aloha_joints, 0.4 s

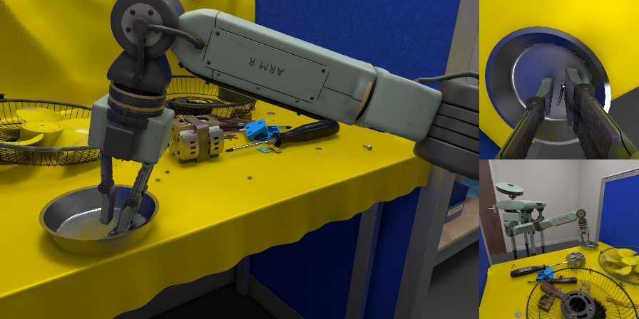R joints -78 103 -75 19 -102 94 94, 265 752 26, 1 22 -97, 5 -97 -22, 14. Torso joints 411. Camera -207 534 307, 92 12 -38, 14 -99 3
[-1.354, 1.791, -1.309, 0.332, -1.787, 1.641, 1.634, 0.12, 0.411]

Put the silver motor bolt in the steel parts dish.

[-1.254, 1.813, -1.286, 0.528, -1.767, 1.660, 1.730, 0.42, 0.412]
